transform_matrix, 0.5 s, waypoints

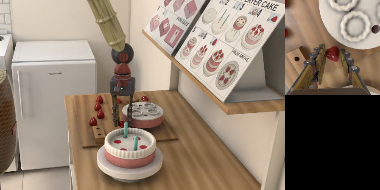R 595 111 955, 3 5 -100, 98 -21 2, 33. Base. Camera 551 -1205 1611, 8 92 -38, 100 -7 4
matrix: 0.205 0.978 0.027 0.595 0.977 -0.206 0.051 0.111 0.055 0.016 -0.998 0.955; gripper: 0.033
base: 0.000 0.000 0.000

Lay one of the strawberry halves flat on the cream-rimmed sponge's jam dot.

matrix: 0.405 0.914 0.028 0.600 0.912 -0.406 0.053 0.040 0.060 0.004 -0.998 1.045; gripper: 0.030
base: 0.000 0.001 0.000
